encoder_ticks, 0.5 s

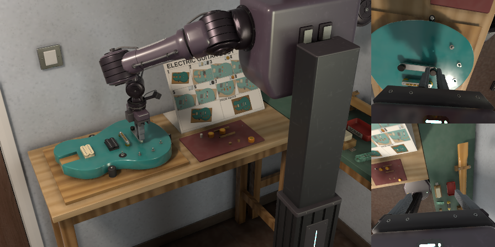R joints -12 120 15 124 -73 25 135, 378 -346 408, 0 0 -100, 0 -100 0, 110. L joints 50 61 -76 83 -65 -15 23, 440 376 100, 0 0 -100, -99 -13 0, 17. Torso joints 923. Base. Camera -990 733 1045, 80 -30 -52, -37 -93 -3
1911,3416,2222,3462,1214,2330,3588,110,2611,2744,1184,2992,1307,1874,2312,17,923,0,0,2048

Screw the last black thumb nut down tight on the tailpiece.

1913,3416,2221,3462,1213,2331,3587,110,2688,2752,1072,3007,1340,1905,1602,0,923,0,0,2048
